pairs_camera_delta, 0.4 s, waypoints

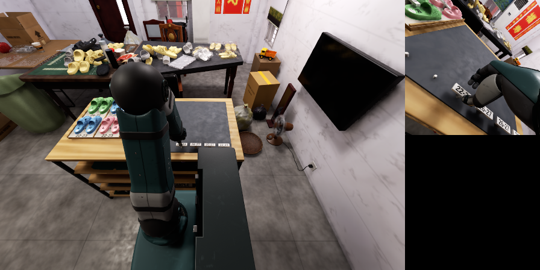R -125 36 856, 0 64 76, 2 -76 64, 29, tips 15 25 124, 21 68 125, 4 69 125. Base. Head -90 50. Camera 746, 0 -64 -77

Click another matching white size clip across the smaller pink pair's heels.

position x=+0 y=+14 z=+16 grip=+1 thumb thumb_x=+0 thumb_y=+0 thumb_z=+0 index index_x=+0 index_y=+0 index_z=+0 middle middle_x=+0 middle_y=+1 middle_z=+1
